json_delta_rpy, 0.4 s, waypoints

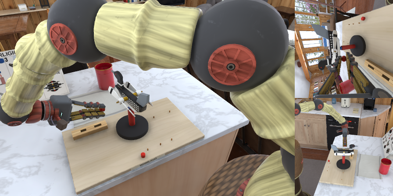R 634 164 191, 5 -90 -44, -2 44 -90, 16. Base. Camera 31 328 692, 67 -43 -60, -55 -84 -2

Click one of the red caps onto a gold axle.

{"arm": {"position": {"x": -1.0, "y": -8.0, "z": 4.7}, "rotation": {"roll": -16.9, "pitch": -1.1, "yaw": 0.1}, "grip": 0.00}, "base": {"forward": -0.1, "left": 0.1, "turn_left": 0.0}}
